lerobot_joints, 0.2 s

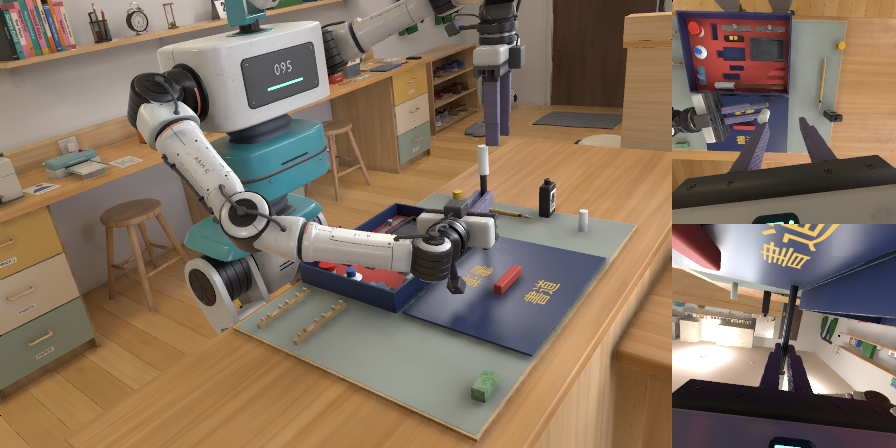R joints 52 9 -57 45 -42 71 78, 520 109 127, -17 98 -3, -98 -17 -3, 11. L joints 112 29 -104 78 110 -91 -123, 527 163 238, -1 -1 -100, -17 99 -1, 56. Torso joints 355. Base. Camera 1000 -792 554, -64 66 -41, 75 65 -14
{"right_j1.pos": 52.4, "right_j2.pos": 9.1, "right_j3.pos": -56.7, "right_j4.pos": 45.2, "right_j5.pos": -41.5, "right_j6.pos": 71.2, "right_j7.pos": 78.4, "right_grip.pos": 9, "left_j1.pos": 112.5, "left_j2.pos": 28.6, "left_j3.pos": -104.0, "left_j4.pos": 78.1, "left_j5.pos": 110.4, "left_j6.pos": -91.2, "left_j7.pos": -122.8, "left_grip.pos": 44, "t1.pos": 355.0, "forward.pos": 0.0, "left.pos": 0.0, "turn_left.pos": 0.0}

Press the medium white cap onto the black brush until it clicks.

{"right_j1.pos": 52.6, "right_j2.pos": 11.1, "right_j3.pos": -57.2, "right_j4.pos": 49.8, "right_j5.pos": -43.3, "right_j6.pos": 69.3, "right_j7.pos": 76.4, "right_grip.pos": 0, "left_j1.pos": 109.8, "left_j2.pos": 34.0, "left_j3.pos": -105.8, "left_j4.pos": 79.6, "left_j5.pos": 107.2, "left_j6.pos": -88.7, "left_j7.pos": -128.5, "left_grip.pos": 43, "t1.pos": 355.0, "forward.pos": 0.1, "left.pos": -0.1, "turn_left.pos": 0.0}
